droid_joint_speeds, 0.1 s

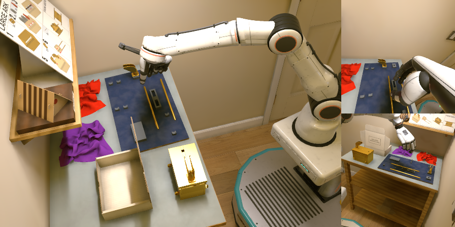R joints 32 29 75 -62 83 95, 584 -479 206, 29 -16 -94, -67 -74 -8, 32, tips 21 40 177, 34 93 178, 9 93 178, -14 57 94, -30 55 85. Torso joints 459. Camera 885 507 1136, -25 -61 -76, -89 44 -6

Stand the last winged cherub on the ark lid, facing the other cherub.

[0.37, 0.20, -0.28, 0.24, -0.56, -0.56, 0.77, 0.000, 0.000, 0.000, 0.000, 0.000, 0.000, 0.000, 0.000, 0.000, 0.000, 0.000, 0.000, 0.000, 0.000, 0.000, 0.000]
